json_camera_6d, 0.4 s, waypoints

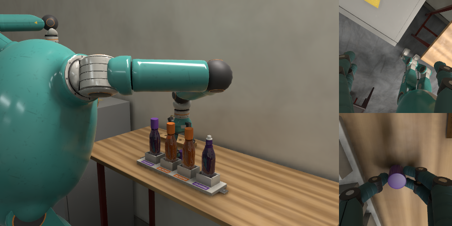R 48 156 1231, 0 97 26, 77 -17 61, 22, tips 0 -19 146, 12 21 146, -12 20 147. L -535 -176 1447, 0 97 26, 97 7 -24, 126, tips 0 75 145, 12 -74 147, -12 -74 147. Base. Camera 501, 0 -97 -26
{"right": {"position": [0.048, 0.156, 1.231], "rotation": [-0.632, -0.198, 0.749, 0.775, -0.168, 0.610], "gripper": 0.022, "thumb": [0.000, -0.019, 0.146], "index": [0.012, 0.021, 0.146], "middle": [-0.012, 0.020, 0.147]}, "left": {"position": [-0.535, -0.176, 1.447], "rotation": [0.253, -0.246, 0.936, 0.968, 0.068, -0.243], "gripper": 0.126, "thumb": [0.000, 0.075, 0.145], "index": [0.012, -0.074, 0.147], "middle": [-0.012, -0.074, 0.147]}, "base": [0.000, 0.000, 0.000]}

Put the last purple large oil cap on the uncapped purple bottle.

{"right": {"position": [0.048, 0.148, 1.228], "rotation": [-0.623, -0.203, 0.755, 0.782, -0.167, 0.601], "gripper": 0.006, "thumb": [0.000, -0.009, 0.142], "index": [0.012, 0.014, 0.145], "middle": [-0.012, 0.012, 0.144]}, "left": {"position": [-0.535, -0.177, 1.447], "rotation": [0.253, -0.246, 0.936, 0.968, 0.068, -0.243], "gripper": 0.126, "thumb": [0.000, 0.075, 0.145], "index": [0.012, -0.074, 0.147], "middle": [-0.012, -0.074, 0.147]}, "base": [0.000, 0.001, 0.000]}
